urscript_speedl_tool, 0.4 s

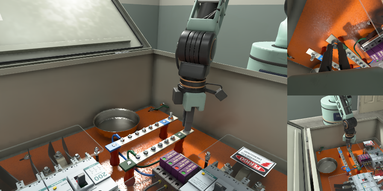R 126 306 475, -1 100 0, 8 0 -100, 13. Camera 1005, 1 39 92, 100 -2 0

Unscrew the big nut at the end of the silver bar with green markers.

speedl(in_tool([0.000, -0.001, 0.001, 0.00, 0.01, 0.00]), a=5)
rq_move(167)
